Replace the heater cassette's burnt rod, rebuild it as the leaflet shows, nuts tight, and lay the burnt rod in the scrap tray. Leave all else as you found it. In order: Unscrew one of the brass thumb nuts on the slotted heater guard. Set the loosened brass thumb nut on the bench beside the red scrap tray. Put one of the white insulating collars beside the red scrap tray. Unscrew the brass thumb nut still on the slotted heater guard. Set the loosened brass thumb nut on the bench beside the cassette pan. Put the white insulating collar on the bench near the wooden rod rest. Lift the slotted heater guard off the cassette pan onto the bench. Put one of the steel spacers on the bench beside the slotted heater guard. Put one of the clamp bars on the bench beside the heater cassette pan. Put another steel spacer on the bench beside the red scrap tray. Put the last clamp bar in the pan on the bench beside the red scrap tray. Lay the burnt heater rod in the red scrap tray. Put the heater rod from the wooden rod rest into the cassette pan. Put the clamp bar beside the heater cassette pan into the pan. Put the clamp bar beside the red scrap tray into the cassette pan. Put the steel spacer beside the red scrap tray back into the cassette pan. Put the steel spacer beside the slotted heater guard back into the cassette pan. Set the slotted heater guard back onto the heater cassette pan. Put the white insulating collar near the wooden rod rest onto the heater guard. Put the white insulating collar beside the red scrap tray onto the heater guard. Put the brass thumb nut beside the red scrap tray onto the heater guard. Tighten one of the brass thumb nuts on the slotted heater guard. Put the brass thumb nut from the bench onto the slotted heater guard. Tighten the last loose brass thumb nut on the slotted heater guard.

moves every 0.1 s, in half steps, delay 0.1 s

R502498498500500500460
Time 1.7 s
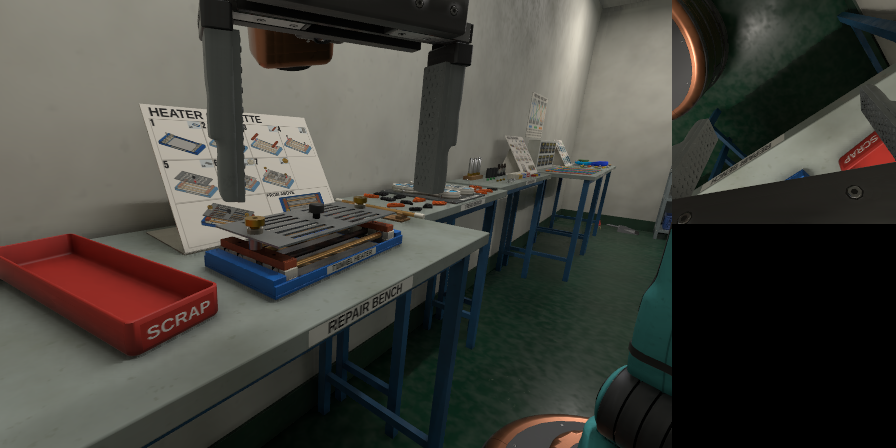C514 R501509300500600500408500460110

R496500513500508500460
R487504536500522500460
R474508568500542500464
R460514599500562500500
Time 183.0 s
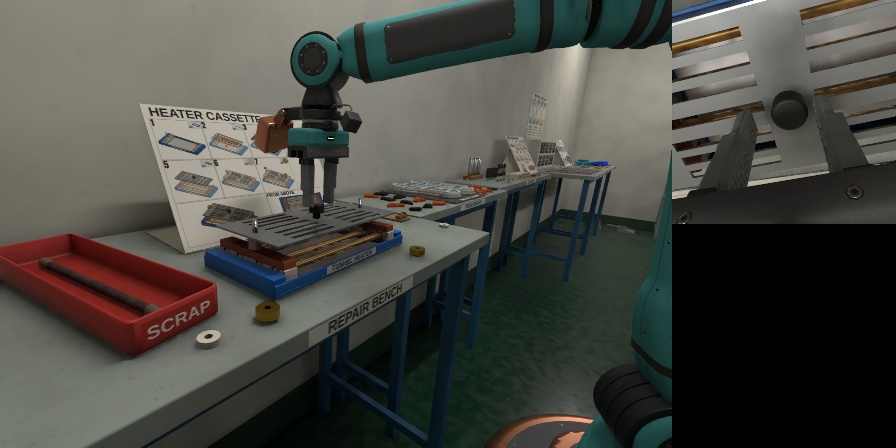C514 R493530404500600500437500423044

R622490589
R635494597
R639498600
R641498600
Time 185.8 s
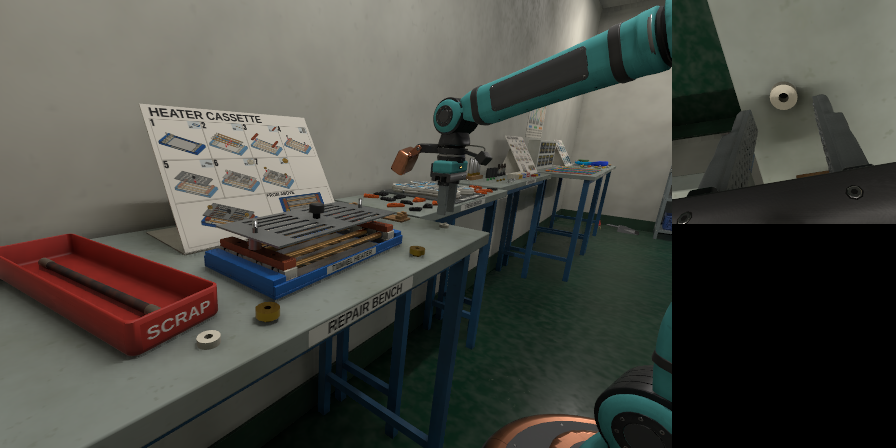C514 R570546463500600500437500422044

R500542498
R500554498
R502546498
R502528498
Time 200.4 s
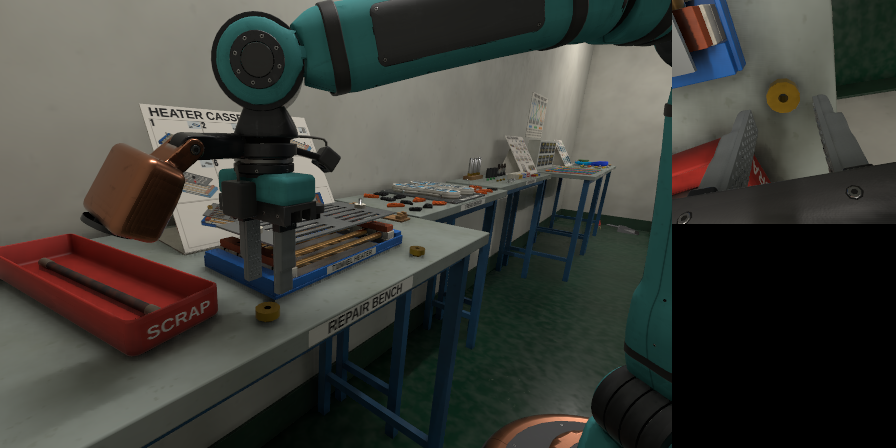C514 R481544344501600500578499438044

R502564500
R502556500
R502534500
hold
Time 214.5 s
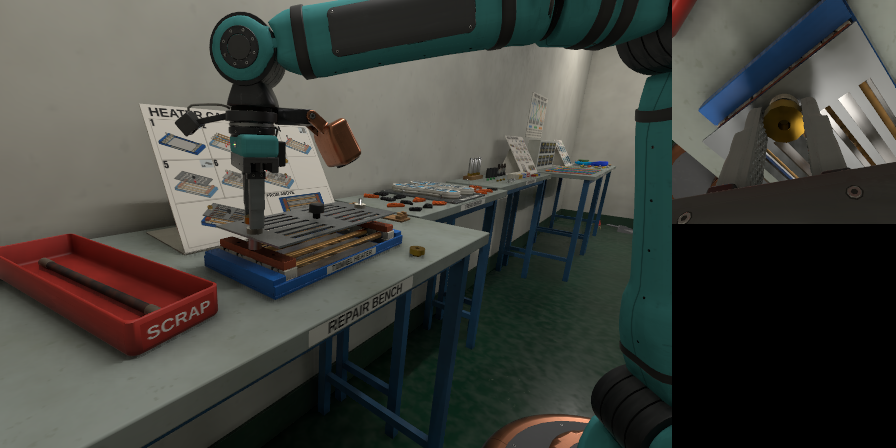C514 R469534376499600500463499593027

hold
hold
hold
R502496500500478500510
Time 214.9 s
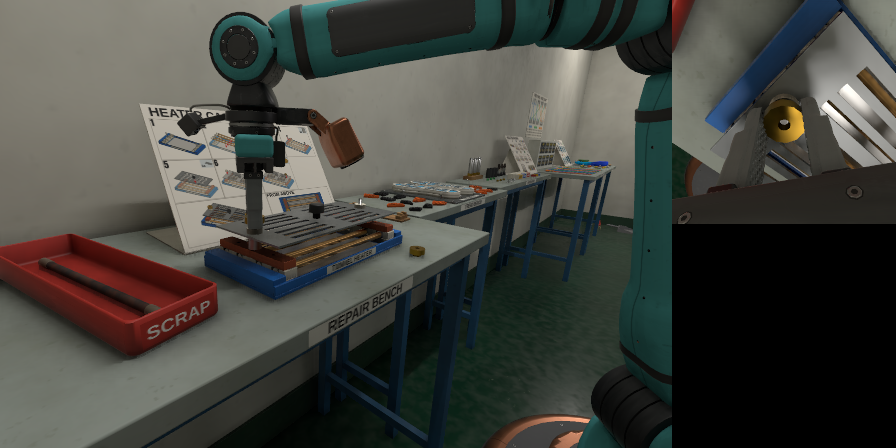C514 R469534376499600500471500596027

R502496500500452500509
R502498498500414500500
R502498498500386500500
R504498499500368500500
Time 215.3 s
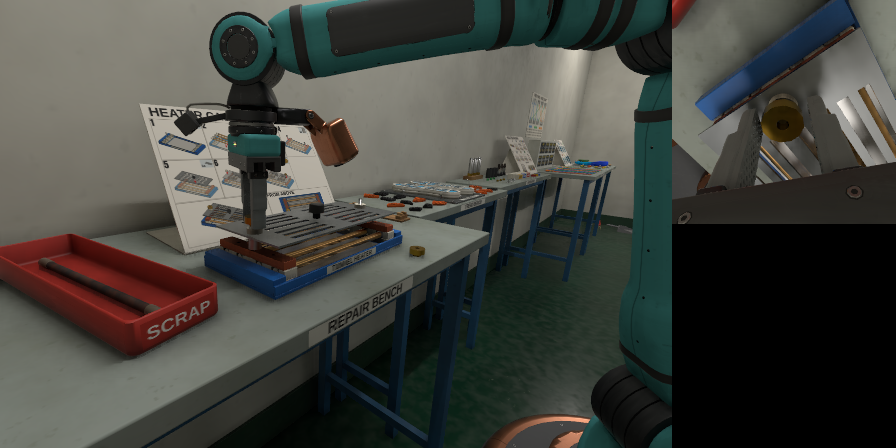C514 R469534376500600500444500583036

R504496499500362500500
R502496498500358500500
R502496498500358500500
R502498498500358502500
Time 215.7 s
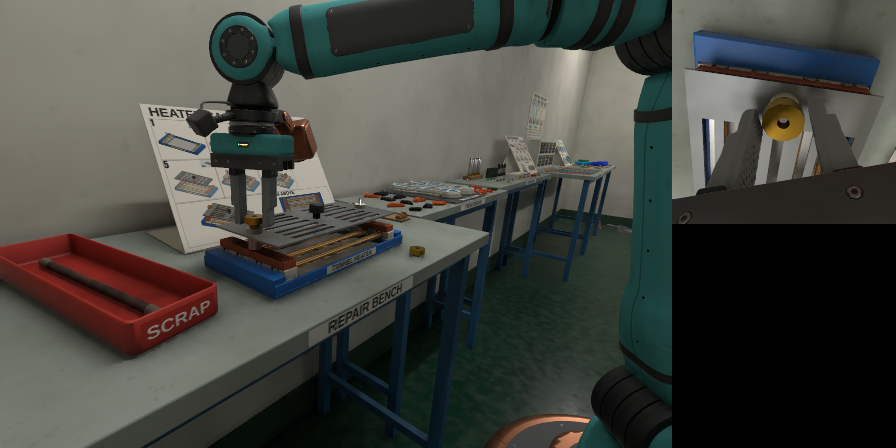C514 R470534376500600499402500520036

R502498498500358502500
R504498499500358502500
R502498498500358502500
R502498498500358502500
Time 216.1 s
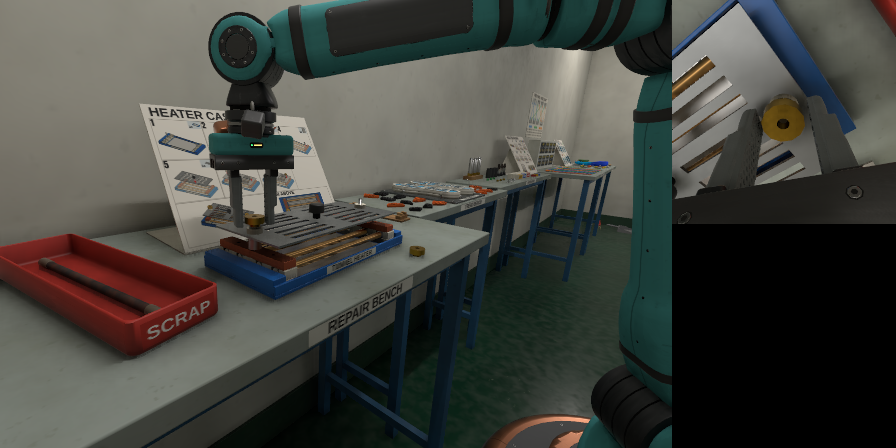C514 R470534376500600499417500444036

R502496500500358502500
R502496500500358500500
R502496500500358500500
R502498498500358500500
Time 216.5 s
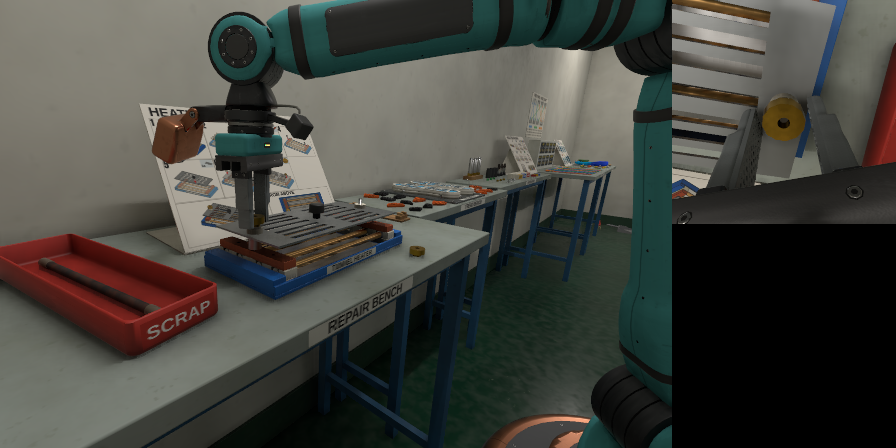C514 R470534376501600500483500401036

R504498499498358502500
R504498499498358500500
R504496501498358500500
R502496500500358500500
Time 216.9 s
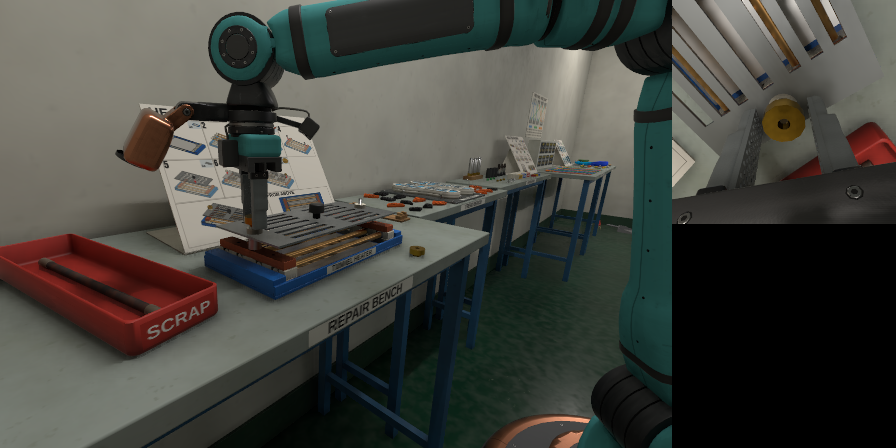C514 R470534376501600500559500419036

R502496498500358500500
R502498498500358500500
R502498498500358500500
R502498500498358500500
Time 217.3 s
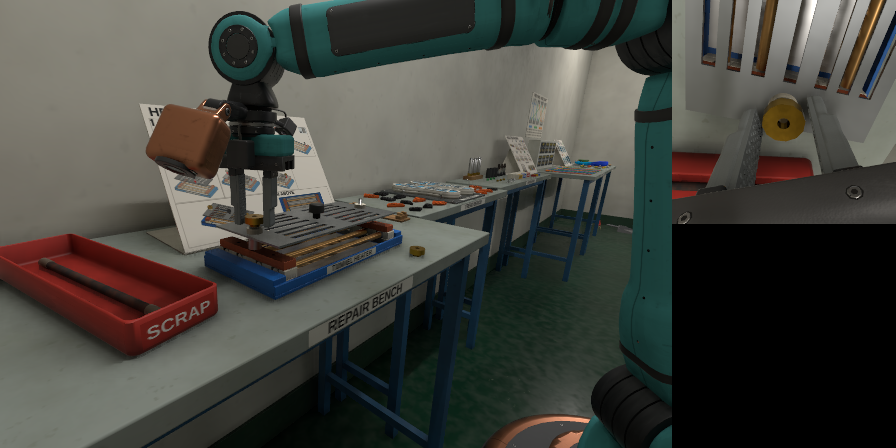C514 R470534376500600501599500487036

R502496500498358498500
R502496500500358498500
R500498498500358500500
R502498498500386500500
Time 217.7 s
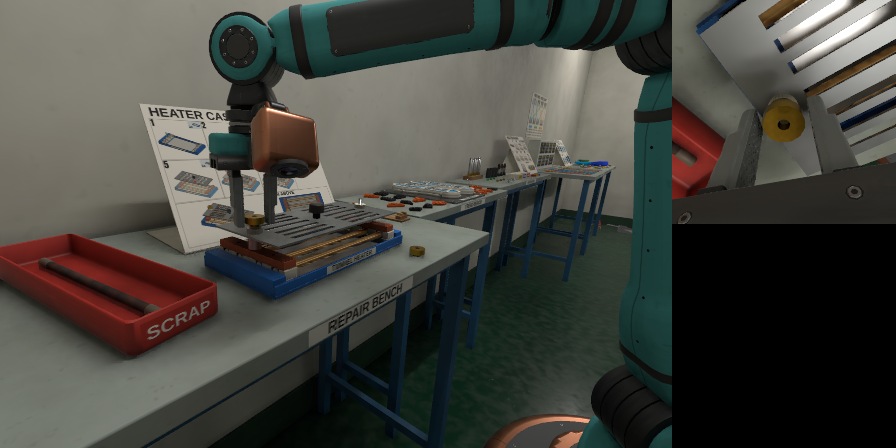C514 R470534376500600500578500562036

R502498498500428500500
hold
hold
hold
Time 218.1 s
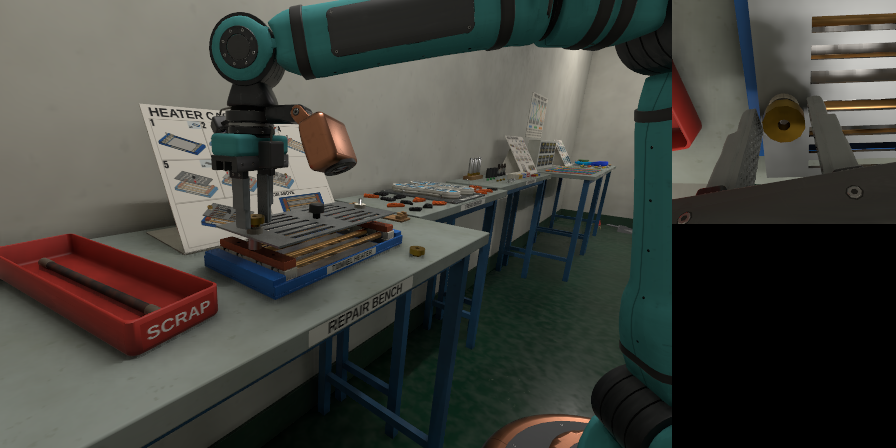C514 R470534376500600500547500588036

hold
R502496498500524500464
R502496498500550500500
R502496498500586500500
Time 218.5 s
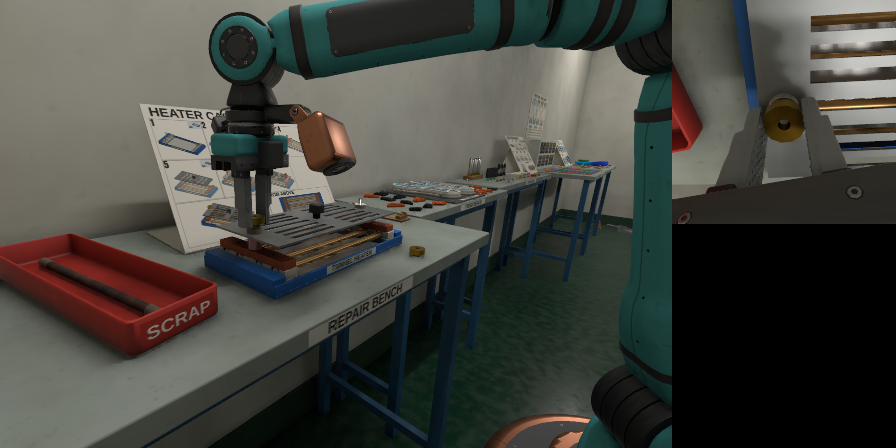C514 R470534376500600500551500586027

R502496498500612500500
R502496498500632500500
R502496498500640500500
R502496498500642500500
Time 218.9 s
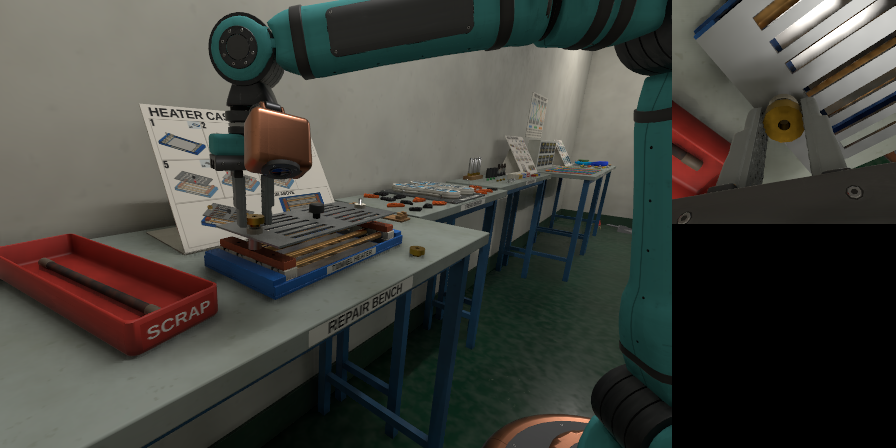C514 R470534376500600500592500540027

R502496498500642500500
R502496498500642500500
R502496498500642500500
R502496498500642500500
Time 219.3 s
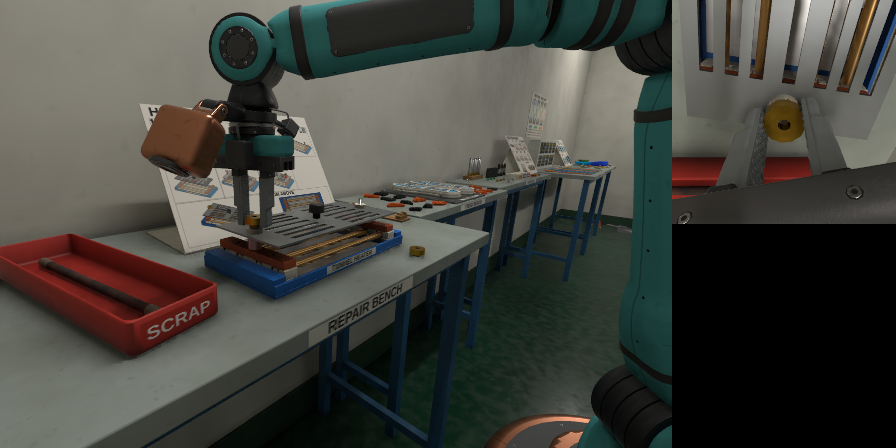C514 R470534376500600500592500462027

R500496498500642500500
R500498498500642500500
R500498498500642500500
R500498498500642500500
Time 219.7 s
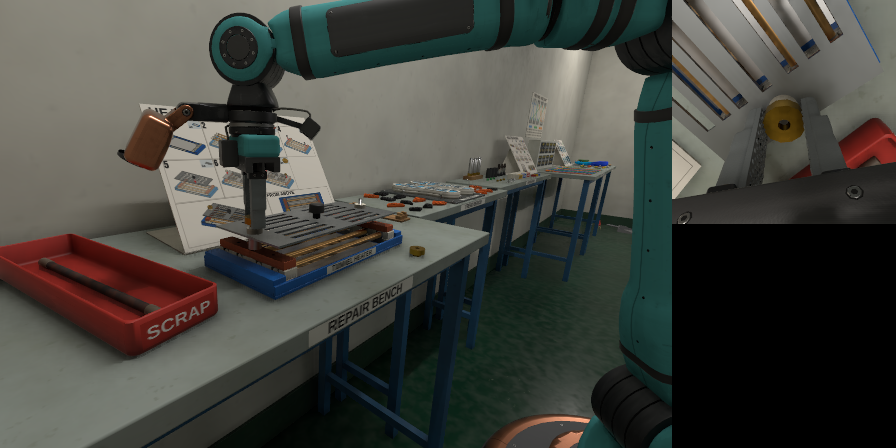C514 R470534376500600500537499407027

R500498498500642500500
R500498498500642500500
R500498500502642500500
R500496500502642500500
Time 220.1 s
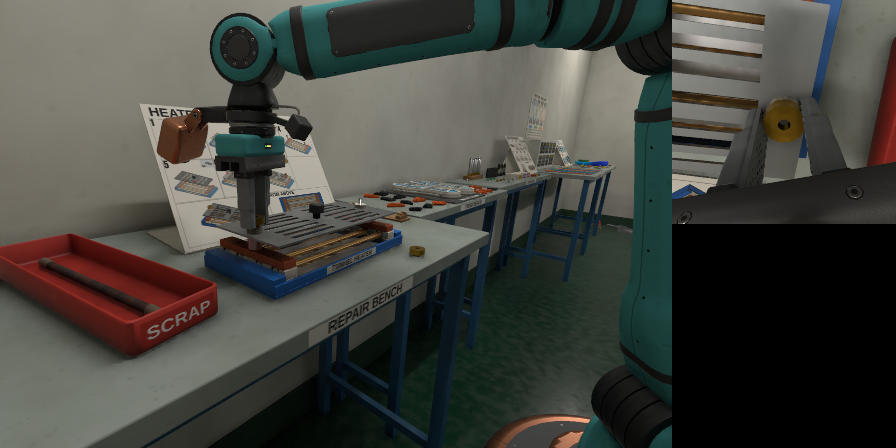C514 R470534376500600499459499409027

R500496500500642500500
R500496500500642500500
R500496500500642500500
R502496500500642500500
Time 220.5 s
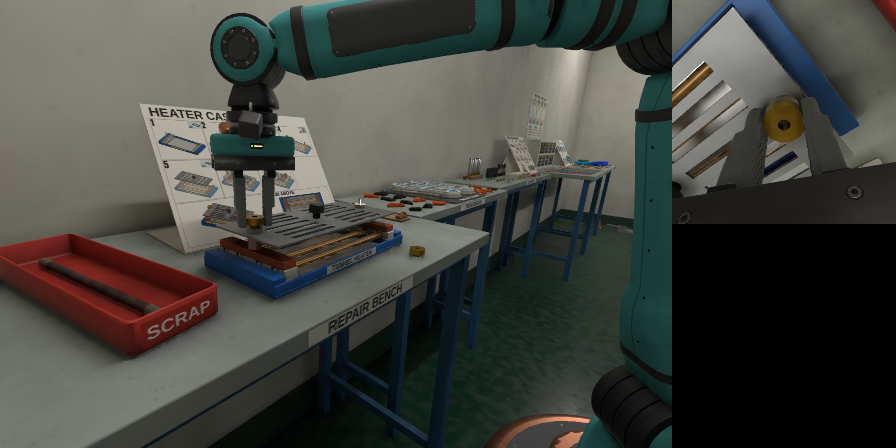C514 R470534376499600499406499466027

R502496500500642500500
R502496500500642498500
R502496500500642498500
R502496500500642498500
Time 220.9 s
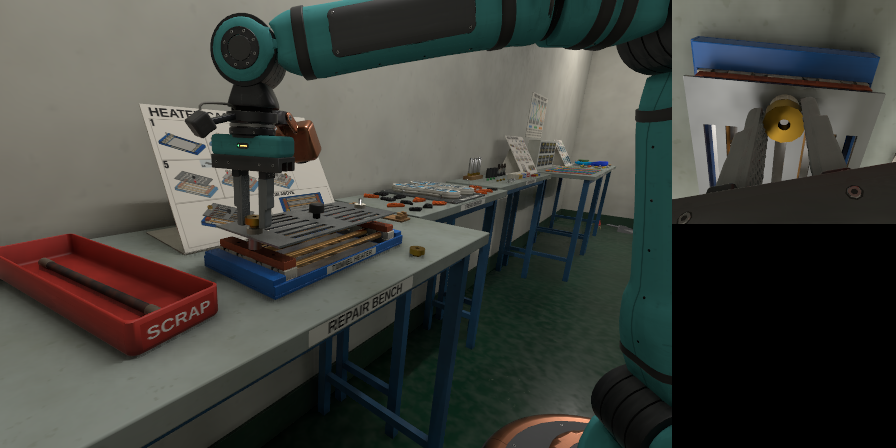C514 R470534376499600500410499544027

R502496500500642500500
R502496500500616500500
R502496500500572500500
hold
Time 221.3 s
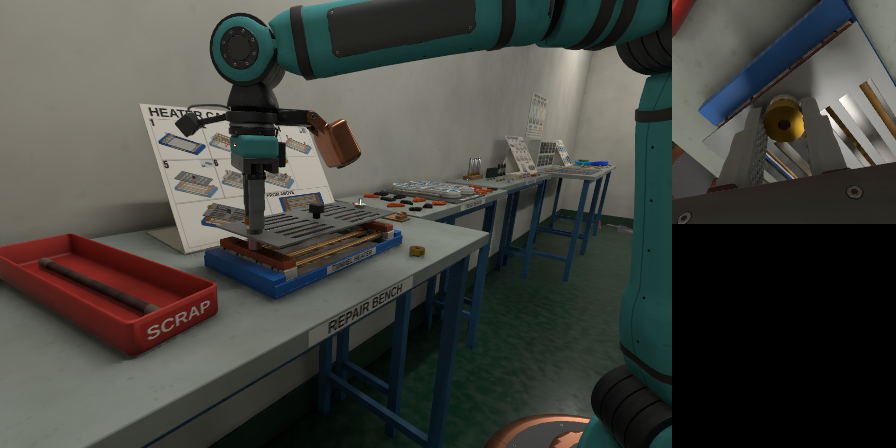C514 R470535376499600500463500593027

hold
hold
hold
R502496500500478500510
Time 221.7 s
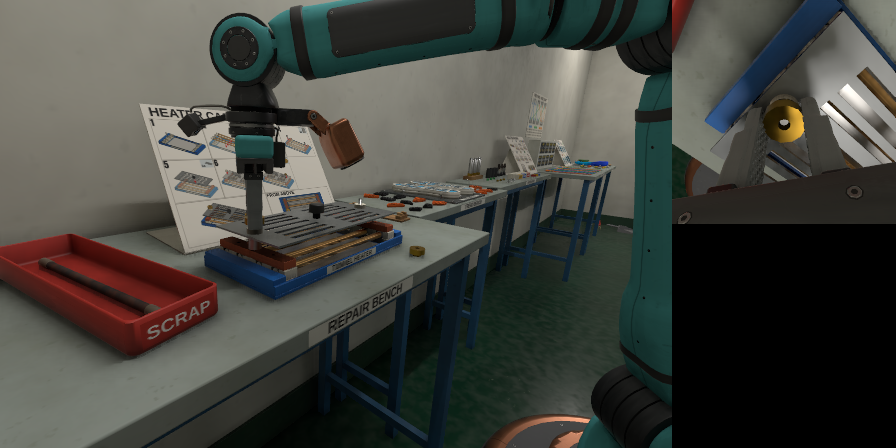C514 R470535376499600500471500596027

R502496500500452500509
R502498498500414500500
R502498498500386500500
R504498499500368500500
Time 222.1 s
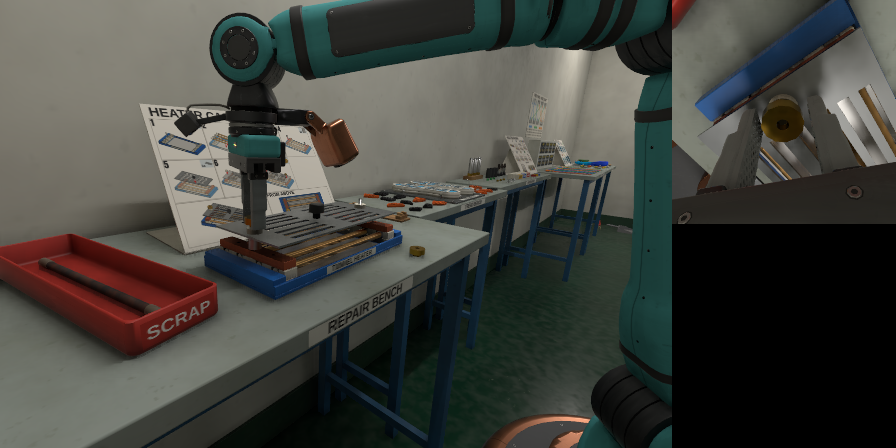C514 R469534376499600500445500583036

R504496499500360500500
R504496499500358500500
R502496498500358500500
R502498498500358500500
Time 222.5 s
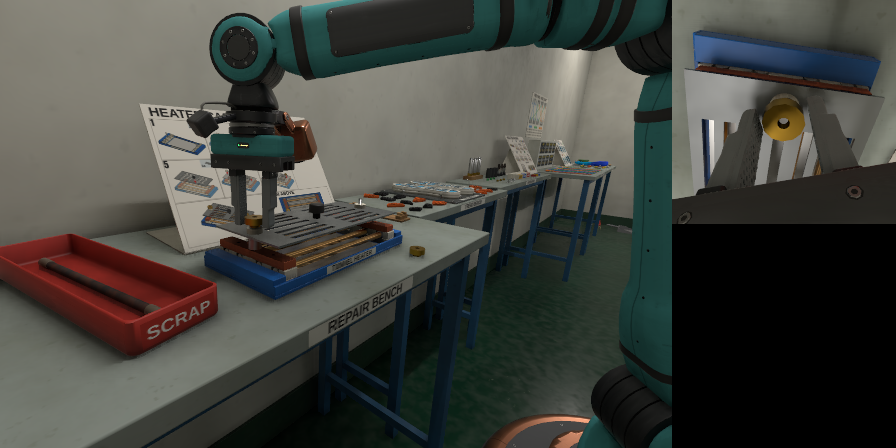C514 R470534376500600499402500520036

R502498498500358502500
R502498498500358502500
R502498498500358502500
R502498500500358502500
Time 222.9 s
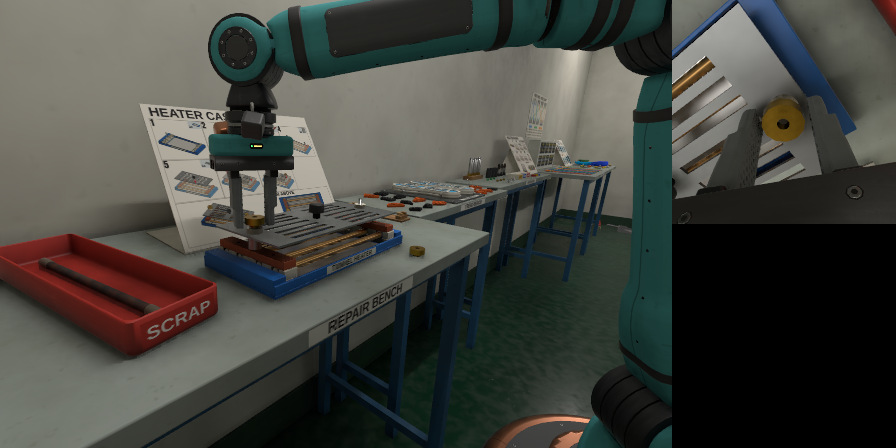C514 R470534376501600499417500444036

R502498500500358502500
R502496500500358502500
R504496499500358500500
R502496498500358500500
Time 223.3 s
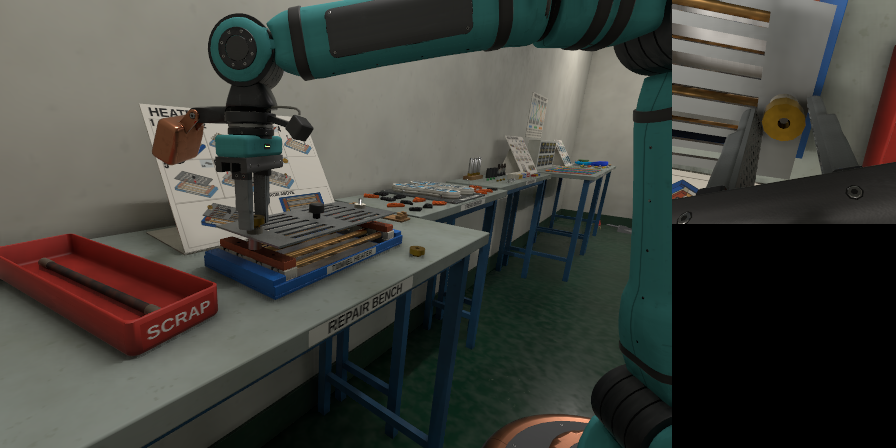C514 R469535376500600500483500401036

R502498498500358500500
R502498498498358500500
R502498500498358500500
R502496500498358500500
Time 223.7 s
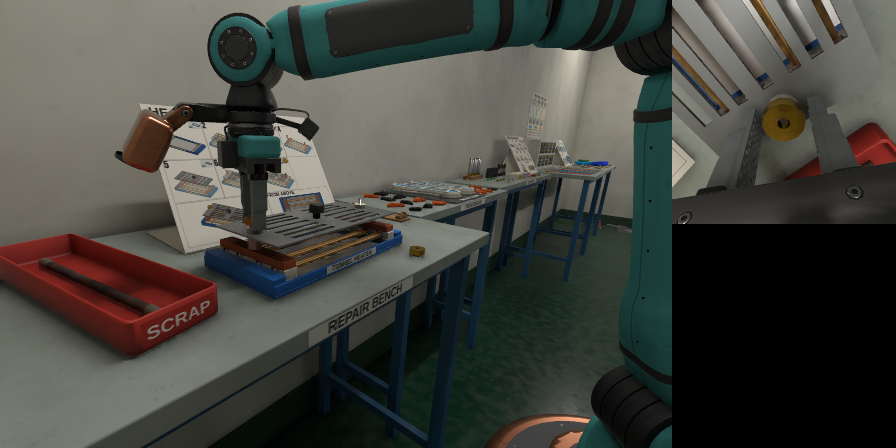C514 R470535376500600500559500419036

R502496500498358500500
R502496498500358500500
R502498498500358500500
R502498498500358500500
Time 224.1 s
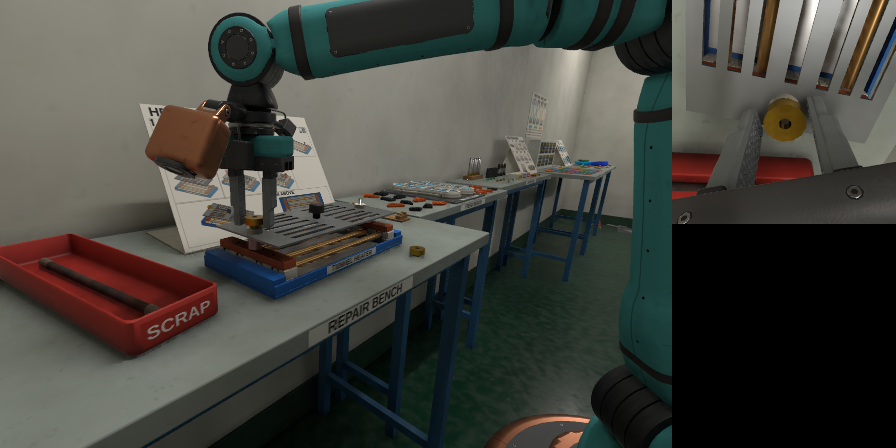C514 R470534376500600500599500487036

R502498498500358498500
R502496500500358498500
R502496498500358498500
R502496498500386500500
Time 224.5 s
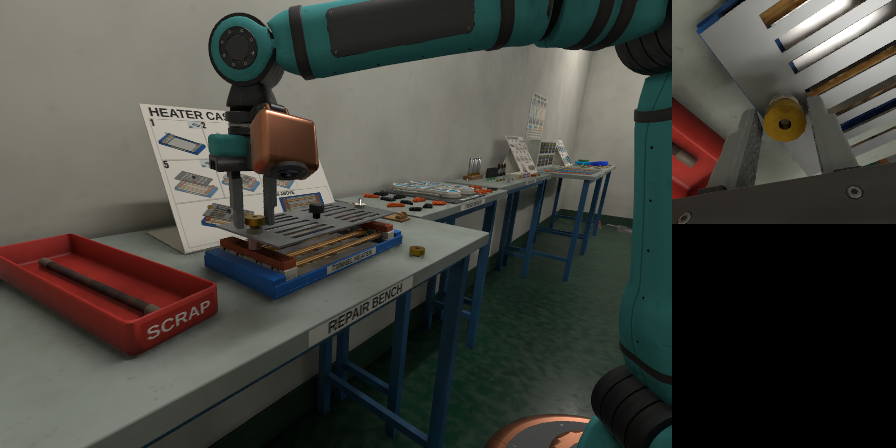C514 R469534376500600500578500562036

R502498498500428500500
hold
hold
hold
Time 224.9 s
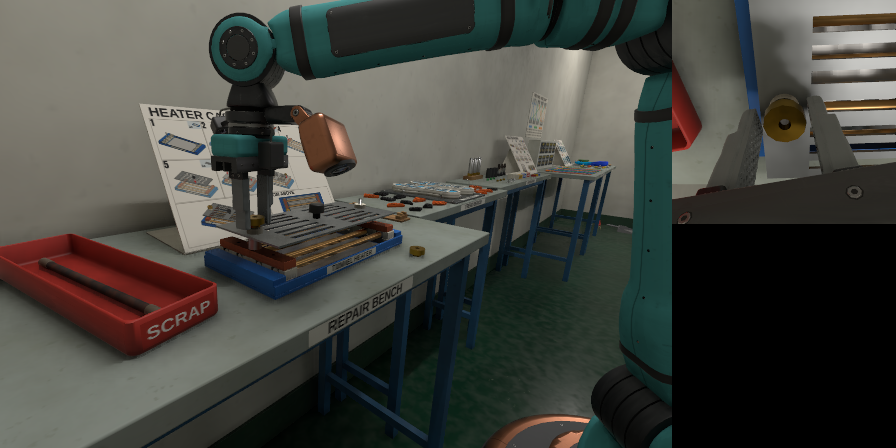C514 R469535376500600500547500588036

hold
R504496499500524500464
R504496499500550500500
R504496501500586500500
R502498498500612500500
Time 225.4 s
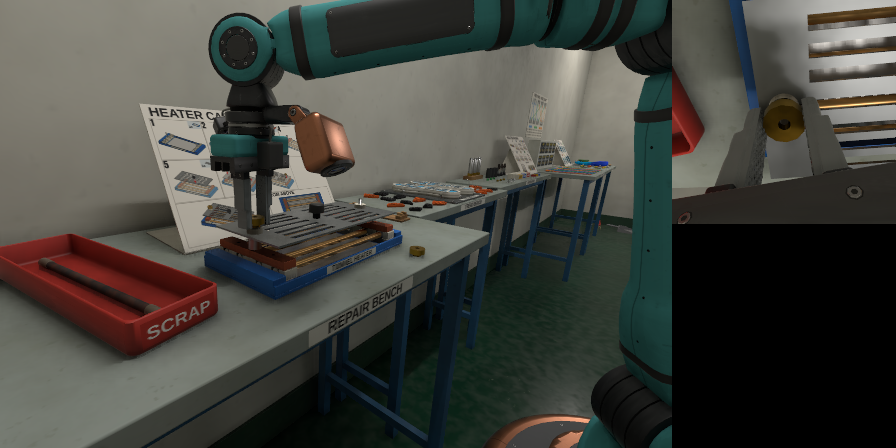C514 R470535376500600500555500583027

R502498498500632500500
R502498498500640500500
R502498498500642500500
R502498498500642500500
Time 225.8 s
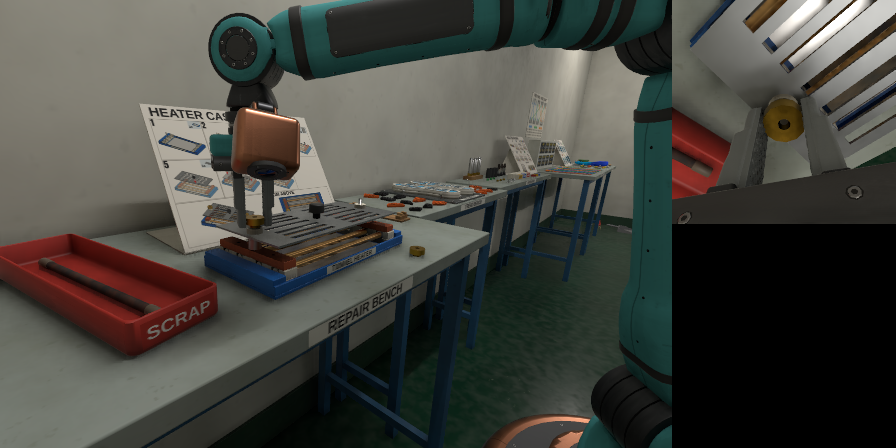C514 R470535376500600500595500530027

R502498498500642500500
R502498498500642500500
R502498498500642500500
R502498498502642500500
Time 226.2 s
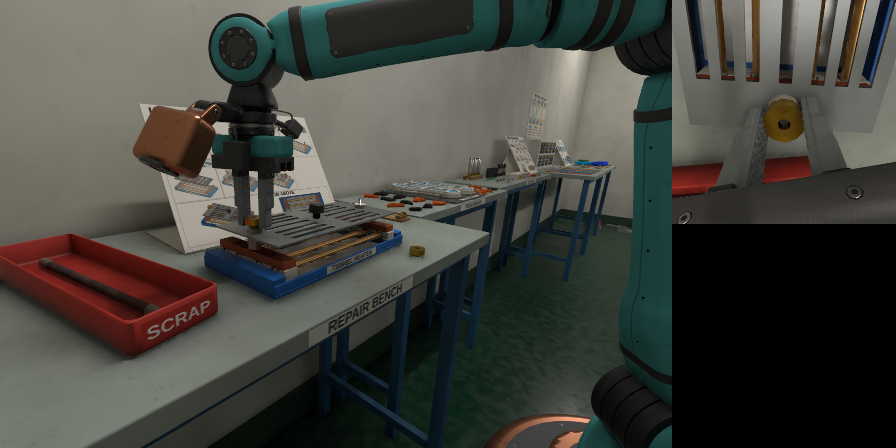C514 R470535376500600500588499453027

R502498498502642500500
R502498498502642500500
R500498498502642500500
R500498498502642500500
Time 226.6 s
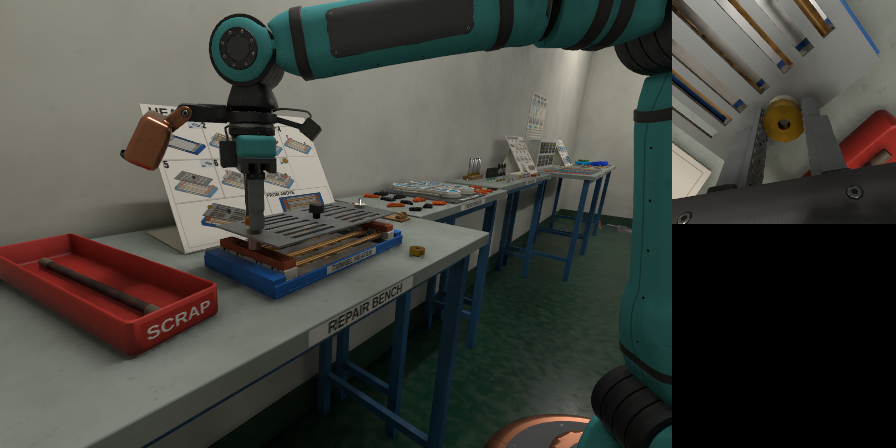C514 R470535376500600499527499404027

R500498498502642500500
R500498500500642500500
R500498500500642500500
R502498500500642500500
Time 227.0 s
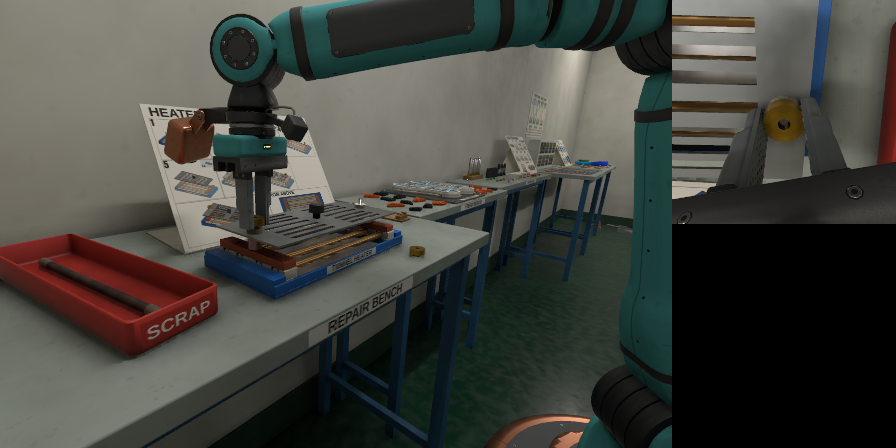C514 R470535376500600499450499414027

R502498500500642500500
R502498500500642498500
R502498500500642498500
R502498500500642498500
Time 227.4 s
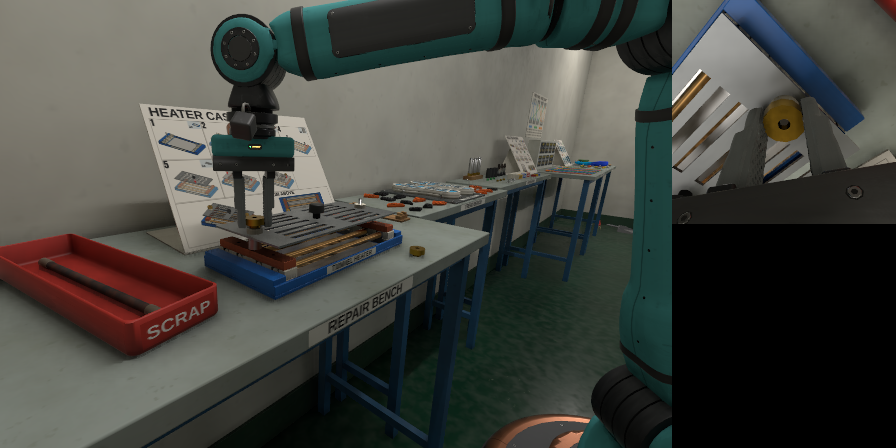C514 R470535376499600499403499476027

R502498500500642498500
R502498500500642498500
R502498500500642500500
R502498500500642500500
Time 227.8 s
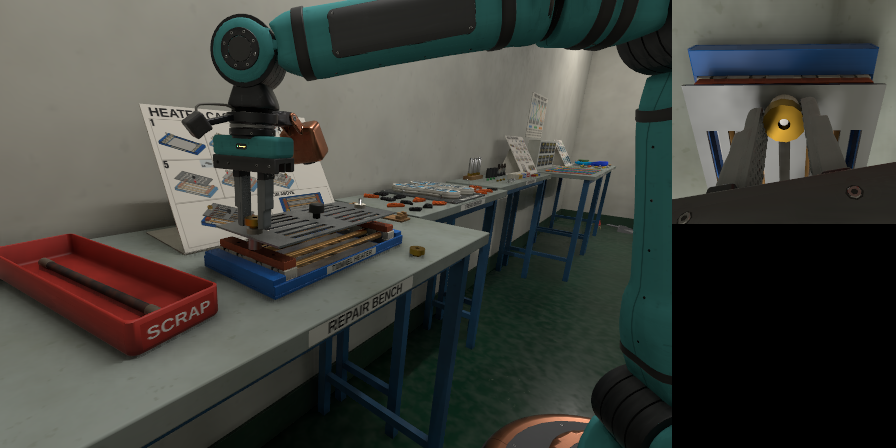C514 R470535376499600500415499553027

R502498500500614500500
R502498500500572500500
hold
hold
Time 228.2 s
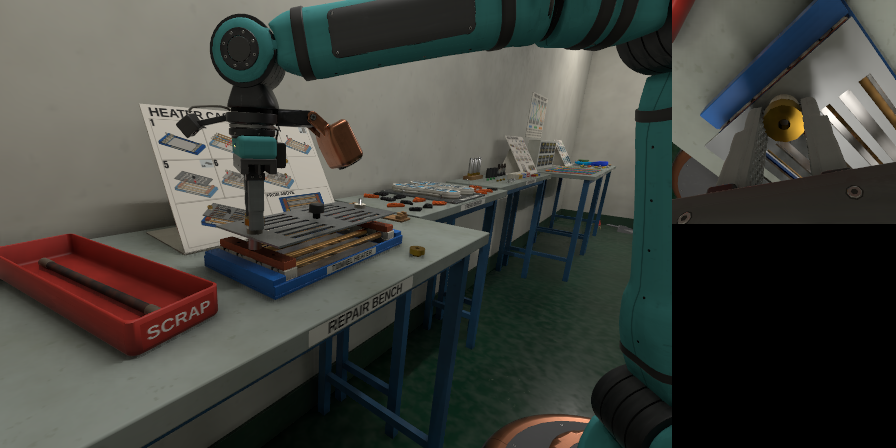C514 R470535376499600500467499594027

hold
hold
R502498500500478500510
R502498500500452500509
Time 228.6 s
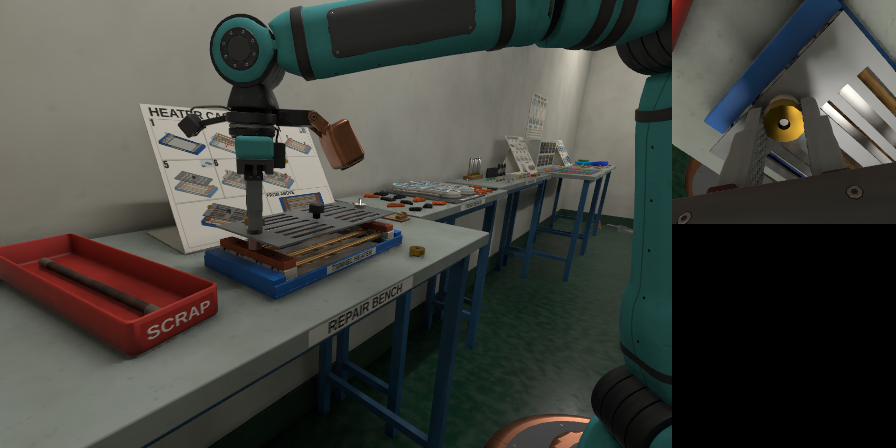C514 R470535376499600500471500596027

R502498498500414500500
R502496498500386500500
R502496498500366500500
R502496498500360500500
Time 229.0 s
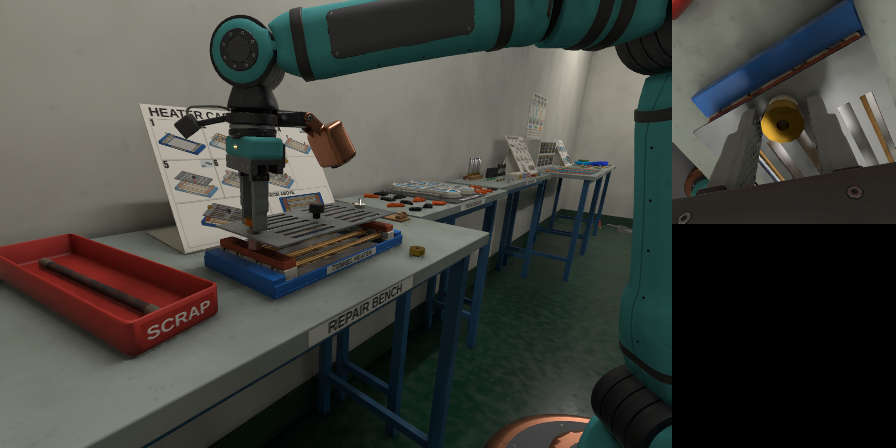C514 R469535376500600500438500578036

R502496498500358500500
R504496499500358500500
R504496499500358500500
R502498498500358502500
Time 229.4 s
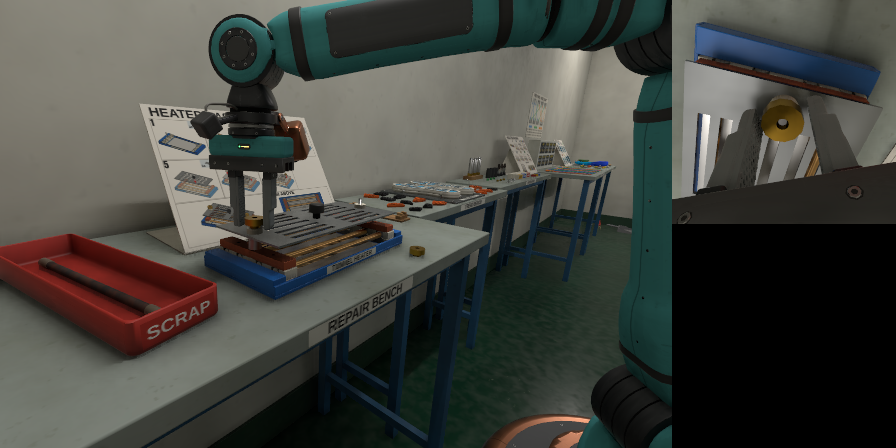C514 R469535376500600499401500510036

R502498498500358502500
R502498498500358502500
R502496498500358502500
R502496500500358502500
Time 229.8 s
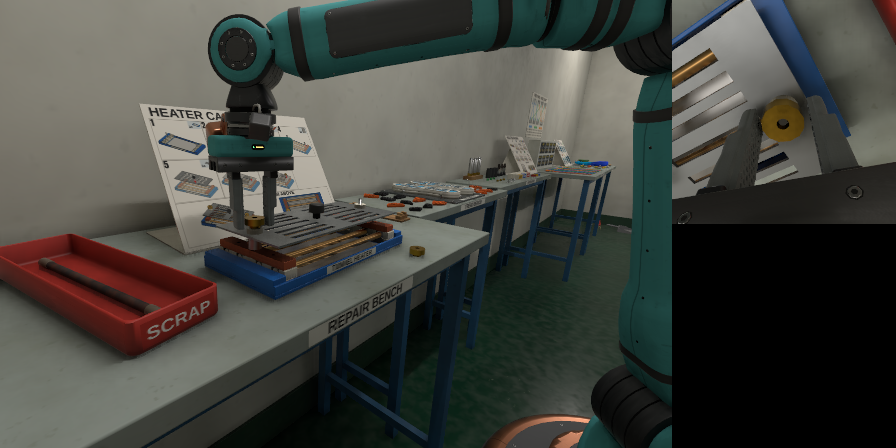C514 R470535376501600499424500436036

R502496500500358502500
R504498501500358500500
R504498499500358500500
R502498498500358500500
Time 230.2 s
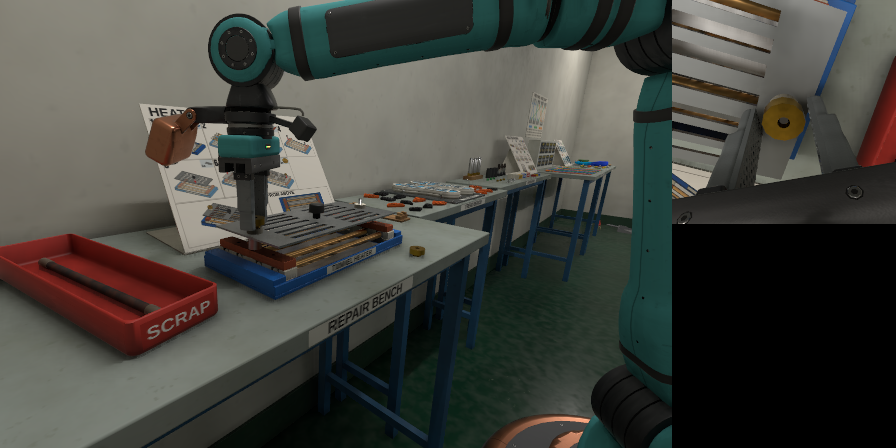C514 R470535376500600500493500400036

R502498498498358500500
R502496500498358500500
R502496500498358500500
R502496500500358500500
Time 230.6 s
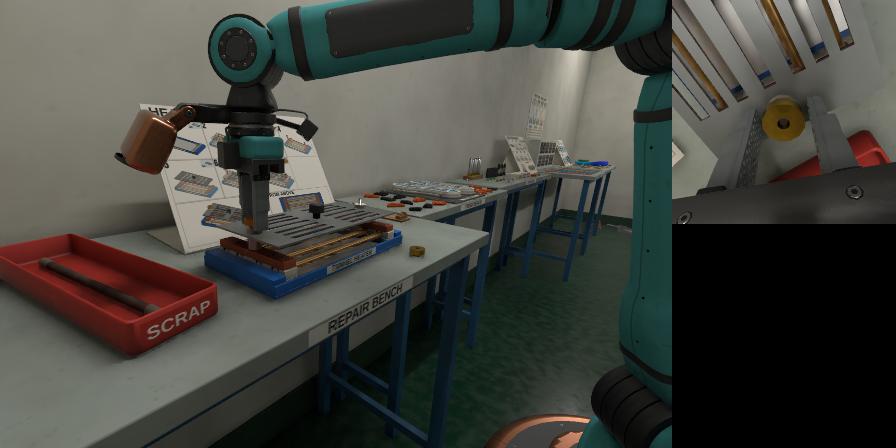C514 R470535376500600500567500426036

R502498498500358500500
R502498498500358500500
R502498498500358498500
R502496498500358498500
